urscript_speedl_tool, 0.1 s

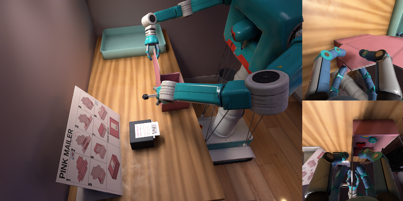R -19 616 885, 8 77 -63, 77 -45 -45, 29, tips 0 -21 124, 24 0 123, 0 22 124, -24 0 123. L 24 617 576, -8 77 63, -78 -45 44, 42, tips 0 27 123, 28 0 123, 0 -28 123, -28 0 123. Base. Camera 795, -4 75 66, 100 6 0

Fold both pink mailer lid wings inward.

speedl(in_tool([0.000, 0.000, 0.000, 0.00, 0.00, 0.00]), a=5) # right
rq_move(218) # right
set_thumb([0.000, 0.017, 0.000]) # right
set_index([-0.013, 0.000, 0.000]) # right
set_middle([0.000, -0.016, 0.000]) # right
set_ring([0.013, 0.000, 0.000]) # right
speedl(in_tool([0.000, 0.000, 0.000, 0.00, 0.00, 0.00]), a=5) # left
rq_move(187) # left
set_thumb([0.000, -0.014, 0.000]) # left
set_index([-0.013, 0.000, 0.000]) # left
set_middle([0.000, 0.014, 0.000]) # left
set_ring([0.014, 0.000, 0.000]) # left
set_base([0.000, 0.000, 0.00])
